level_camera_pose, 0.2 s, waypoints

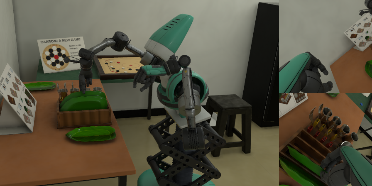R -283 632 1616, 9 94 -34, -26 35 90, 0, tips 14 39 123, 24 53 125, 4 52 124, -10 43 56, -22 41 51. L 17 466 1273, -48 88 -3, 88 48 8, 8, tips 15 -30 125, 15 -63 126, 7 -44 74, -10 -40 66, -21 -39 59. Base. Camera 816, 2 36 93, 100 -4 0
R429658654509594466474535590000t500500500i500500500m500500500r500500500l500500500 L504616568452588497588548508008t500500500i500500500m500500500r500500500l500500500 B500500500

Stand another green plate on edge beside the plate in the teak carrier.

R430662654509594466474535590000t500508497i498495498m500491494r500499500 L504616568452588497588548508009t501501500i500499500
